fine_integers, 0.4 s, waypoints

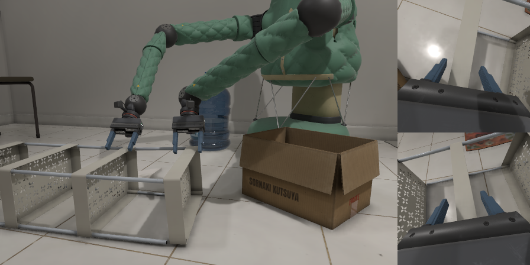R 974 65 216, 50 58 -64, 76 -65 1, 76. L 781 228 216, 32 49 -81, 79 -61 -6, 76. Camera 1220 1093 461, -48 -86 -19, -87 49 -1
97356,6453,21570,-23345,-10720,-10936,7578,78064,22796,21649,-24567,-11691,-7456,7558

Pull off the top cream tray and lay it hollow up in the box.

95345,4163,18959,-23307,-10739,-10887,7578,76204,20265,18920,-24572,-11764,-7496,7558
